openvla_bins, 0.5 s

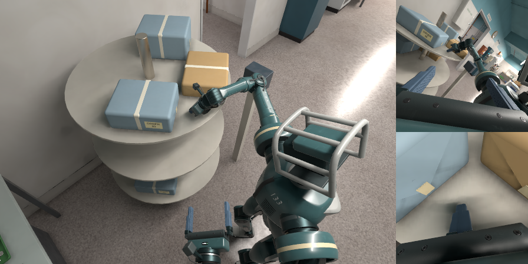R -31 -107 1142, -48 21 85, 59 -65 49, 0. L 33 240 708, 4 -76 65, 92 -24 -32, 110. Camera 1266, 0 -60 -80

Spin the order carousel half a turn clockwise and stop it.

48 169 98 123 134 120 0 128 128 128 128 128 128 255
